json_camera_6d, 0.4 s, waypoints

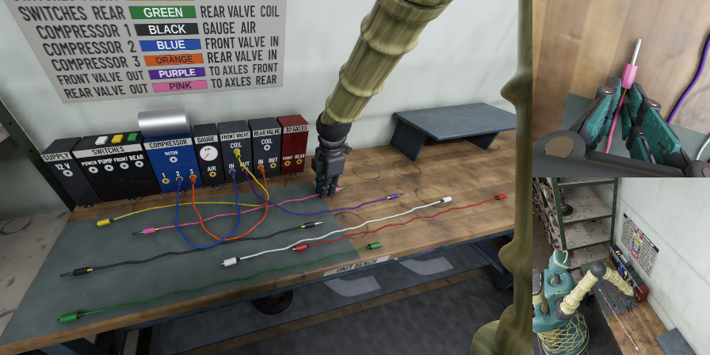R 192 39 720, 8 76 64, 28 60 -75, 13. Head -4 39. Camera 499, 0 -78 -62
{"arm": {"position": [0.192, 0.039, 0.720], "rotation": [0.956, -0.243, 0.166, 0.282, 0.598, -0.750], "gripper": 0.013}, "head": [-0.066, 0.673]}

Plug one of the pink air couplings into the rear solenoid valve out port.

{"arm": {"position": [0.147, 0.024, 0.690], "rotation": [0.947, -0.261, 0.188, 0.310, 0.593, -0.743], "gripper": 0.007}, "head": [-0.066, 0.673]}
